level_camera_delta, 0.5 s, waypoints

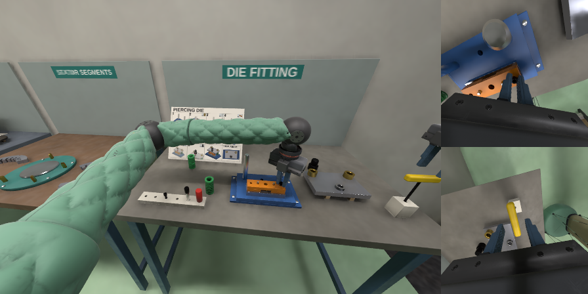R 636 273 354, 0 100 0, -11 0 -99, 44. L 229 386 420, 2 100 1, 72 0 -69, 12. Base. Camera 475, 0 49 87, 100 1 0

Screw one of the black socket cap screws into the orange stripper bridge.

R500500500 L500501499501595500489 B500500500
